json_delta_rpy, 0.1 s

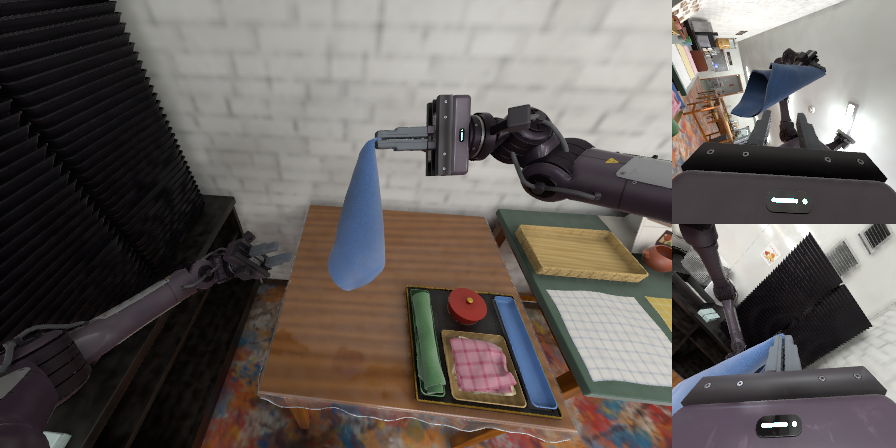R 516 -22 1266, -17 98 0, 57 10 82, 2. L 505 174 993, -7 -86 50, -13 50 86, 36. Base. Head 6 44. Camera 138 9 1453, 71 8 -70, 11 -99 0

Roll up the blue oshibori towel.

{"right": {"grip": 0.03}}
